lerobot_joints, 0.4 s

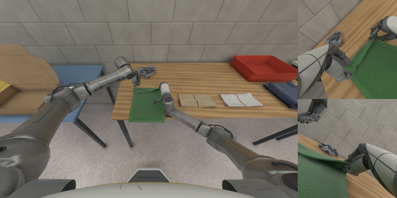R joints 32 24 -52 75 -52 -42 101, 774 -103 38, 72 6 -69, 69 1 72, 0, tips 17 44 135, 26 54 136, 4 52 135, -11 51 131. L joints 59 36 -56 87 54 -69 39, 739 98 96, -17 -4 -98, -92 36 15, 24, tips 15 -30 134, 25 -70 135, 6 -71 135, -11 -71 131. Torso joints 727. Base. Head 0 49. Camera 134 0 623, 66 0 -75, 0 -100 0
{"right_j1.pos": 32.1, "right_j2.pos": 24.4, "right_j3.pos": -51.6, "right_j4.pos": 75.0, "right_j5.pos": -51.8, "right_j6.pos": -41.8, "right_j7.pos": 101.5, "right_grip.pos": 0, "right_thumb_x.pos": 17.4, "right_thumb_y.pos": 43.8, "right_thumb_z.pos": 134.7, "right_index_x.pos": 26.3, "right_index_y.pos": 54.1, "right_index_z.pos": 135.8, "right_middle_x.pos": 4.5, "right_middle_y.pos": 52.2, "right_middle_z.pos": 135.0, "right_ring_x.pos": -11.1, "right_ring_y.pos": 51.4, "right_ring_z.pos": 131.5, "left_j1.pos": 58.7, "left_j2.pos": 35.7, "left_j3.pos": -55.6, "left_j4.pos": 87.4, "left_j5.pos": 54.2, "left_j6.pos": -68.8, "left_j7.pos": 39.4, "left_grip.pos": 23, "left_thumb_x.pos": 15.2, "left_thumb_y.pos": -30.2, "left_thumb_z.pos": 134.3, "left_index_x.pos": 24.6, "left_index_y.pos": -70.4, "left_index_z.pos": 135.2, "left_middle_x.pos": 6.4, "left_middle_y.pos": -71.0, "left_middle_z.pos": 135.1, "left_ring_x.pos": -11.1, "left_ring_y.pos": -71.2, "left_ring_z.pos": 131.3, "t1.pos": 726.7, "forward.pos": 0.0, "left.pos": 0.0, "turn_left.pos": 0.0, "pan.pos": 0.1, "tilt.pos": 48.6}

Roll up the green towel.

{"right_j1.pos": 32.2, "right_j2.pos": 24.4, "right_j3.pos": -51.7, "right_j4.pos": 75.0, "right_j5.pos": -51.8, "right_j6.pos": -41.8, "right_j7.pos": 101.5, "right_grip.pos": 0, "right_thumb_x.pos": 21.8, "right_thumb_y.pos": 80.4, "right_thumb_z.pos": 116.4, "right_index_x.pos": 19.9, "right_index_y.pos": 33.2, "right_index_z.pos": 125.6, "right_middle_x.pos": 6.0, "right_middle_y.pos": 43.3, "right_middle_z.pos": 130.0, "right_ring_x.pos": -11.1, "right_ring_y.pos": 51.5, "right_ring_z.pos": 131.6, "left_j1.pos": 56.6, "left_j2.pos": 34.0, "left_j3.pos": -54.2, "left_j4.pos": 88.5, "left_j5.pos": 46.0, "left_j6.pos": -72.4, "left_j7.pos": 56.0, "left_grip.pos": 23, "left_thumb_x.pos": 15.1, "left_thumb_y.pos": -30.4, "left_thumb_z.pos": 134.3, "left_index_x.pos": 24.7, "left_index_y.pos": -70.6, "left_index_z.pos": 135.1, "left_middle_x.pos": 6.4, "left_middle_y.pos": -70.5, "left_middle_z.pos": 134.7, "left_ring_x.pos": -11.0, "left_ring_y.pos": -71.6, "left_ring_z.pos": 131.3, "t1.pos": 726.5, "forward.pos": -0.1, "left.pos": -0.2, "turn_left.pos": 0.0, "pan.pos": 0.0, "tilt.pos": 48.6}
